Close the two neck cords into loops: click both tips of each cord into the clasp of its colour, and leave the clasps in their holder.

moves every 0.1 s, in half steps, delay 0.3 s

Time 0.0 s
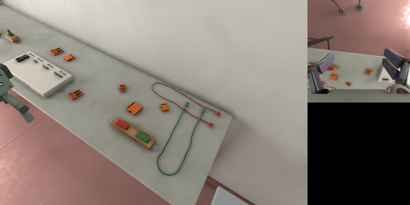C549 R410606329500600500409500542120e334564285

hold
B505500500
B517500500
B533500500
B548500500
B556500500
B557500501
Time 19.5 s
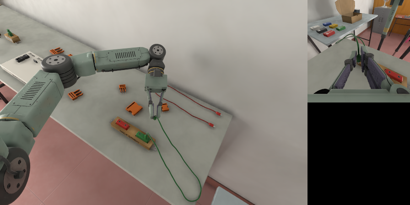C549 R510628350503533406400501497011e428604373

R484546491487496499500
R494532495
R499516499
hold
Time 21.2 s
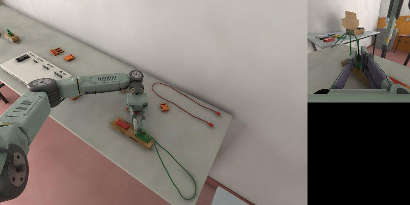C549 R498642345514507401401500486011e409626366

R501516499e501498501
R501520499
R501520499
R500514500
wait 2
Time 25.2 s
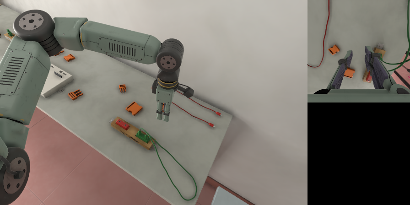C549 R525631356501600500486500401034e434568368

R574506528499404507500
R574508528499404501500
R573508530499404499500
R571510531500406497500
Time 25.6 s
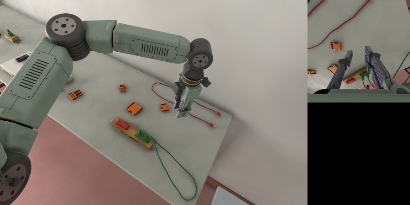C549 R538632361494600497542500409034e449567365

R574510531501406496500
R574510528500408494500
R574512528501406493500
R574514528501404493500
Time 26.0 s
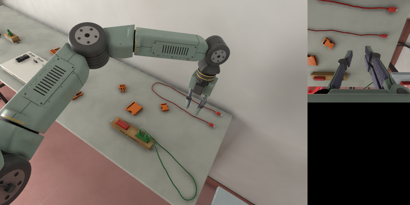C549 R553634367497600493589500455034e464570360

R574514528502406491500
R574518528502406491500
R570520527505410491500
R562526523504422493500
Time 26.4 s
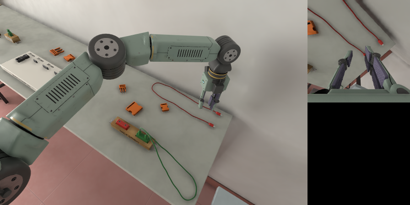C549 R568636373505600494598497520034e476573354

R548528518505440494500
R531530514504462496500
R515524508503482497500
R504516504501492499500
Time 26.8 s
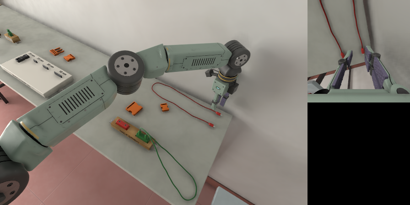C549 R582641378511599502567491574034e491581343

hold
hold
hold
R500518500500502500493
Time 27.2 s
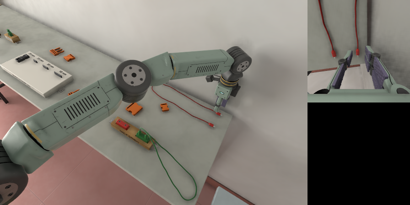C549 R584645379512599504560489579034e493583342

R500536500499504499488
R500542500
R500532503
R500522500
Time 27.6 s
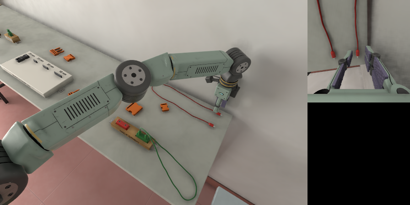C549 R584647379512599504561489579033e493584342

R500516500
hold
hold
hold
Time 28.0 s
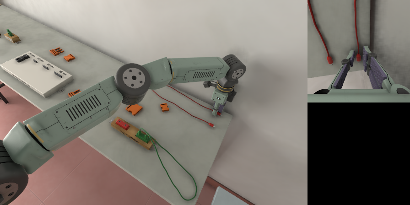C549 R584653379513599503561490578022e492587343

R500504500501500501478
hold
hold
hold
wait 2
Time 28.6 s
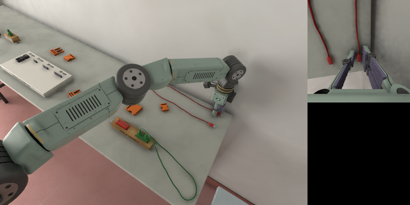C549 R584653379512599504561489578013e493587343

hold
hold
hold
hold
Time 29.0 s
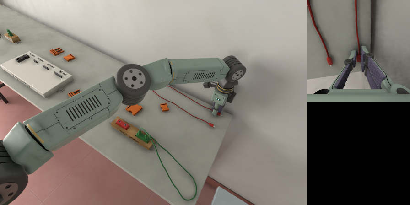C549 R584654379512599504561489578012e492587343

R500486500500502500500
R494470500499508501500
R476444494497534503500
R454432489495562506500
R437436484492582509500
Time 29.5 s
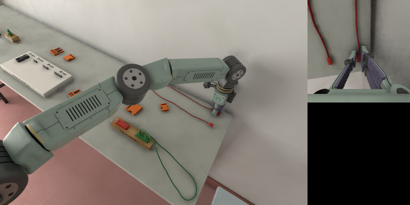C549 R584652379512599504562489578011e492586343

R431454482494590510500
R427466480495594509500
R424470478498594509500
R419474477499596507500
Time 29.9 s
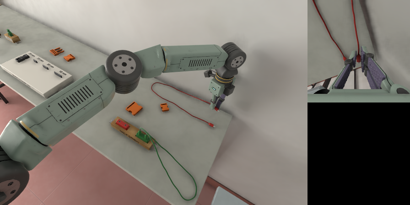C549 R574640377508600496590495544011e483578350

R419476477500594503500
R416478477504592501500
R415480475510592495500
R413482474515588489500e386482538
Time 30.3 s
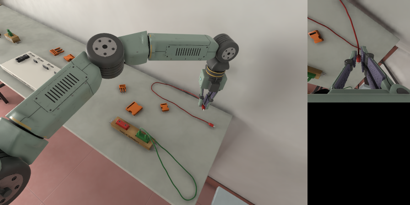C549 R559634372499600494598499479011e469571358

R413482474519582482500e369490536
R415484475518574473500
R416488477517568469500
R416490477515564462500
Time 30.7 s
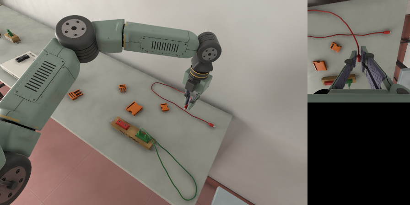C549 R544630368501600501572500430011e453567364

R418492478510556458500
R418494481507550453500
R422494482504542450500e321590467
R421498481502534446500e321614446
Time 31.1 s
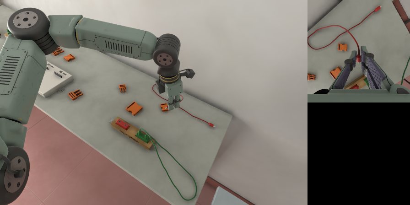C549 R524627363530595508525500403011e412570368

R424498481498526445500
R424502481497516444500
R425506482495508442500
R427510480495504439500
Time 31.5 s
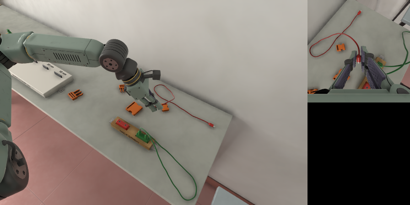C549 R508626359562578499498500400011e376592358

R432512483494502441500
R437520484494500444500
R439530484495500445500
R454540486497502455500
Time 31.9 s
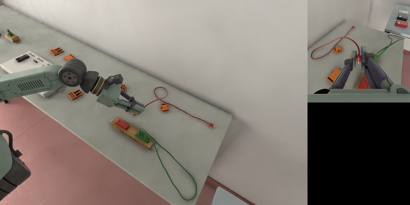C549 R493627355588546493492500400011e355629328

R470548489498502469500
R487544494498502485500
R496534496
R499518499
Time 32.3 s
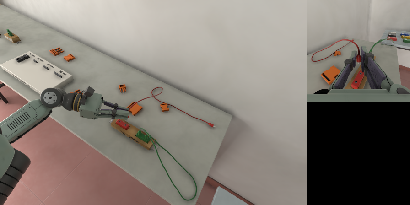C549 R483632352599514493493501400011e359654300

R500508500499502501500
hold
R500502500
hold
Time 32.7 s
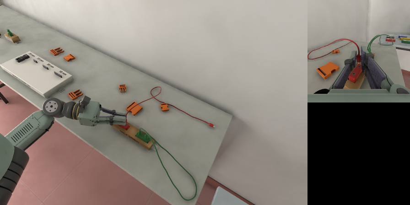C549 R481639352599507492492500400011e362660292

hold
R500504497
R501506496
R500508497
R500508500
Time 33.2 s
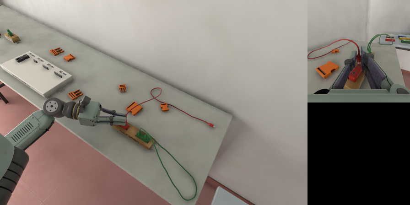C549 R481639352599507492492500400011e362660292

R500508500
R500510500
R499510499
R499510499
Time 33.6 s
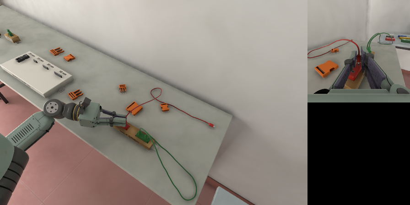C549 R481641351599507492492500400011e362660291

R500508500
hold
hold
hold
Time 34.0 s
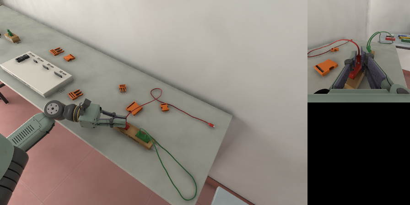C549 R481642351599506492492500400011e363661289

hold
R500510500
R500516500
R500520500
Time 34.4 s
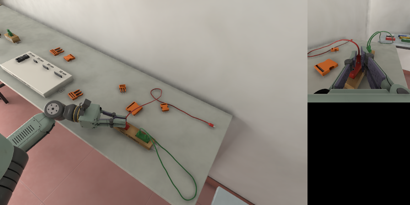C549 R481642351599507492492500400011e363661290

R500522500
R500516500
hold
hold
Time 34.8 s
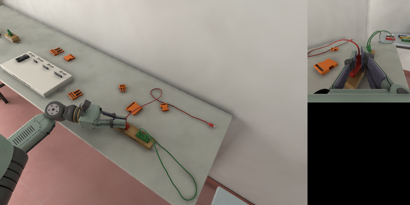C549 R481644351600506492492500400011e363661289

R501508499
R501502499500500506515
hold
hold
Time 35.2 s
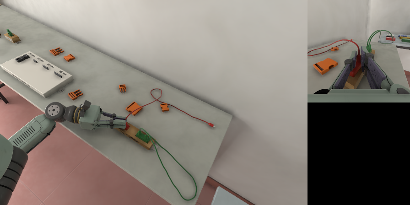C549 R481644351600505492492500400011e363661288

hold
hold
hold
hold
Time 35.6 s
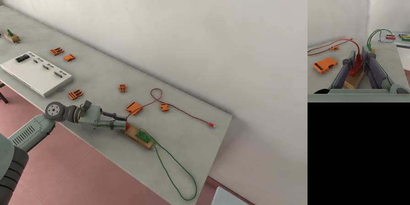C549 R481644351599507492492500400026e362660289

hold
R483498501
R469492505
R471474506500500503500e476474506
R489458506501502511500e468460536
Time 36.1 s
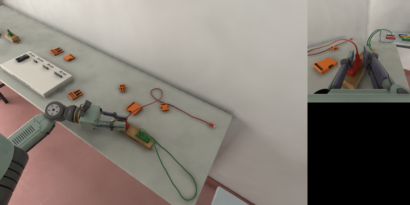C549 R480644351599507492492500400027e362660289

R505448512502502528500e452422588
R514444523503500545508e442376633
R520454529505500555500e450340653
R522464530506500559500e475322652
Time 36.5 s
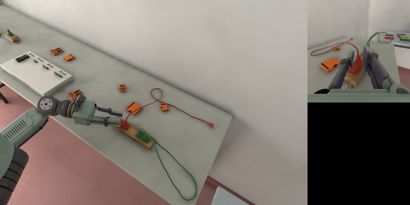C549 R476638352599513492492500400027e358656291

R523474528505498558500
R523480526503496556500
R526482525503492556500
R530486524503486556500
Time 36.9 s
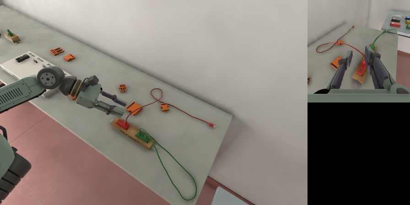C549 R480629358586550492491500400035e349625320

R538490523502476555500
R549492520499468552500
R561496519495458551500e646376570
R569496518492450549500e660432575
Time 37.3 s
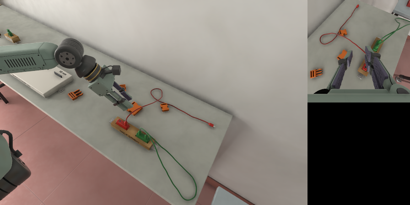C549 R486626363560580498498500400035e359589343

R576500517488444543500e669482575
R583502515485438541500e671518569
R587504510484432534500e667522549
R594508508482424529500e663510527
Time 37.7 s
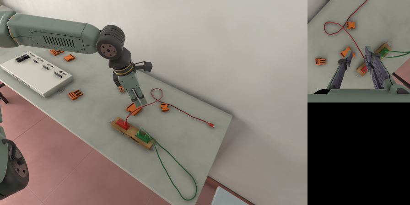C549 R501625367523597507533499406035e396564361

R595510507481420521500
R599510502482414514500
R600512498488410508500
R602514494495408503500
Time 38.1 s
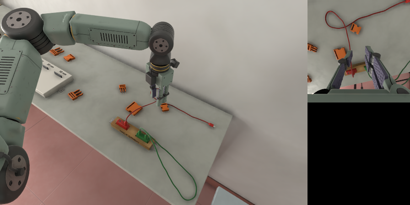C549 R519626369500600499576500435035e429567368

R604518491499406499500
R600520490500406497500
R600522487501406499500
R600526484501406499500
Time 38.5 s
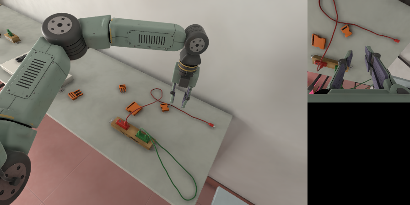C549 R537628368497600492599501485035e447567366

R598534483501406499500
R594544484503408497500
R579554487503426497500
R553558491500450497500
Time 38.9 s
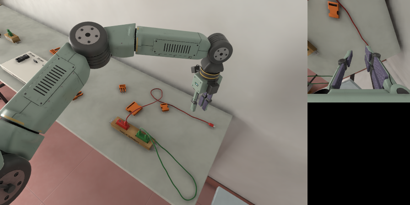C549 R558632365502600493588502548035e464569360

R525548498500474497500
R508534499
R501516501501498499500
hold
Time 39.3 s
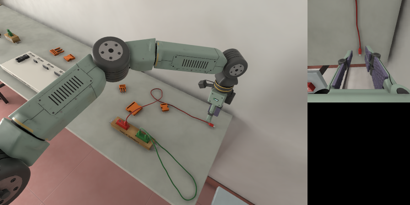C549 R572643363505600495555501583035e479576353

R500502500
hold
R500504500500502500493
R501518501500504500500
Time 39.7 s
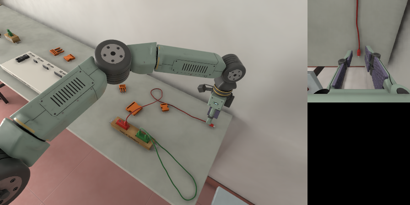C549 R572645363506600496555500584035e479576353

R501532501499508499488
R501538501
R499530501
R500522500
R500514500
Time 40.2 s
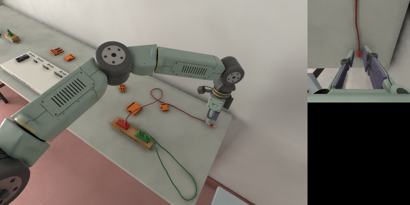C549 R572649363506600495557500582022e480578353

R500508500
hold
hold
R500504500500500500478
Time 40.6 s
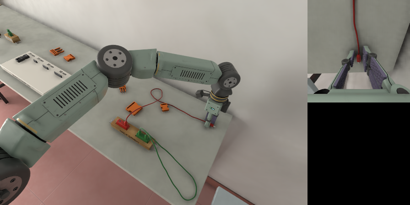C549 R572653363506600495558500582022e480581354

hold
hold
hold
hold
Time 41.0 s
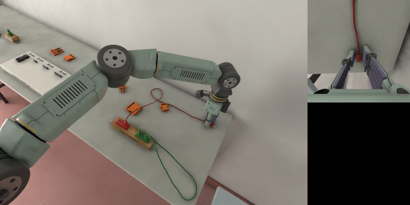C549 R572653363507600496558499582017e480581354

hold
hold
hold
hold
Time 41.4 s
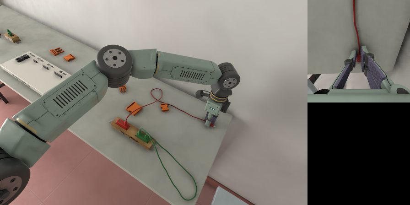C549 R572654363507600496558500582011e479581354

hold
R499488499500502500500
R497468500500508500500
R493436505500532500500
R488418508500558500500
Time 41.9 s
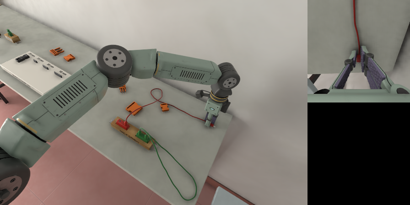C549 R572654363507600496558500582011e479581354

R484426512500578500500
R481446513500592500500
R481470513500596503500
R482478511501596501500
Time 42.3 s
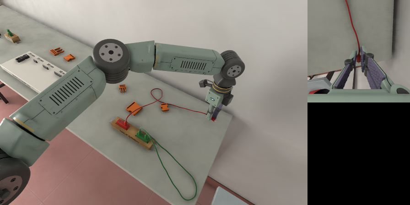C549 R570639364505600494583499556011e478575354

R479482508500596500500
R468484509501596499500
R455484506505594497500
R441482501512594495500
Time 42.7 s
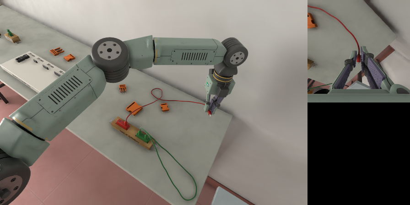C549 R567634366500600492600500500011e478575353

R428480497516590488500
R419482495519584482500
R412484494518576473500
R406486492519572466500
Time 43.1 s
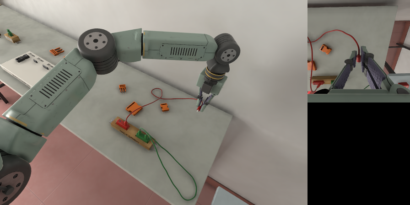C549 R555630367501600501573499432011e464570361

R403486492516564461500
R402488490512558457500
R400490489507550453500e302580501
R399490488503542449500e299610480
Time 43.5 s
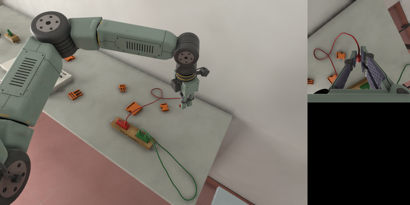C549 R538627366523597509535500406011e439567367

R400492486500532446500
R397494487498526442500
R397498484496516441500
R397502484495506439500
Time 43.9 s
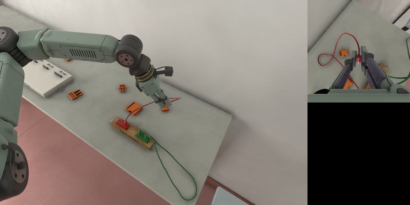C549 R515625363559581500499500400011e389587365

R398508482493502438500
R401512482492500440500
R407528482492500442500
R414540483494500444500e521662295
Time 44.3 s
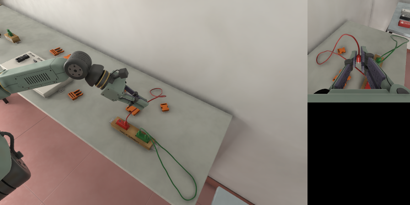C549 R494625359587549494492501400011e359624337

R440548487495502458500e537608346
R464556492496502475500e535562403
R483552495496504489500
R494538498498502496500
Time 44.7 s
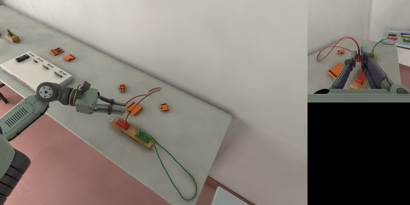C549 R477631356599513494494501400011e360657297

R500520500
hold
hold
hold
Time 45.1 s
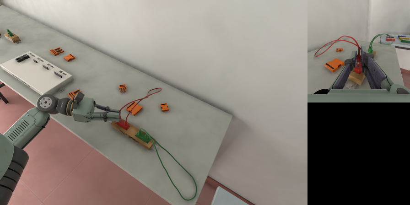C549 R475639355599507492492500400011e363661289

R501504501
R501508501
R501510501
R499510501
R499512499
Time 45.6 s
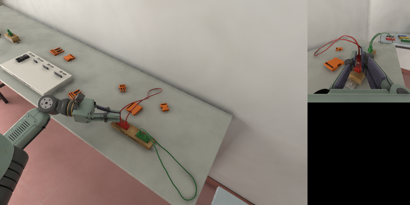C549 R475640355599508492492500400011e363661290

R497512497
hold
hold
R500504500
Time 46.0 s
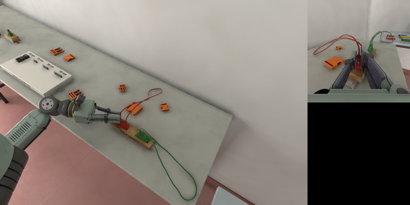C549 R475642355599507492492500400011e364662288

hold
hold
R500510500
R500516500
R500518500e494496500
